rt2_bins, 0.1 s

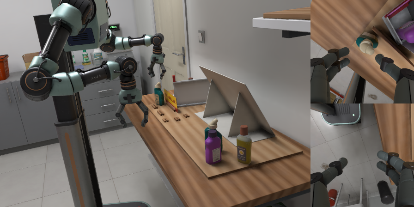R 233 -300 215, 0 0 -100, 100 0 0, 57, tips 0 -37 145, 12 36 146, -12 36 146. L 345 443 210, -12 10 -99, 78 -60 -16, 49, tips 0 34 146, 12 -32 146, -12 -32 147. Base. Camera 344 -1364 667, -2 94 -34, 99 -2 -10

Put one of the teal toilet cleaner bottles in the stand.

0 128 128 128 128 128 128 140 128 128 128 128 128 128 128 128 128 128 128 128 129 129 128 155 128 128 128 128 128 128 128 128 128 128 128 128
